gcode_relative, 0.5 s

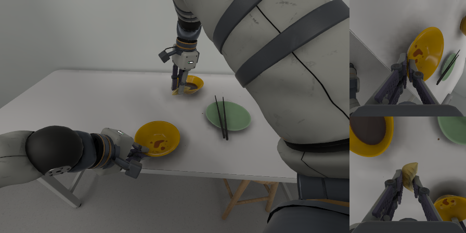R 484 -395 851, 11 6 -99, -96 27 -9, 20. L 368 -152 796, 16 -61 -78, 20 -75 63, 2. Camera 119 -55 1158, 56 -49 -67, -66 -75 0

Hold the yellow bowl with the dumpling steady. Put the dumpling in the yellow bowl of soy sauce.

T1 G91 G1 X54.2 Y-93.0 Z-6.9 A-3.9 B-3.4 C-14.9 S19.1
T2 G91 G1 X0.0 Y0.0 Z0.0 A0.0 B0.0 C0.0 S0.0
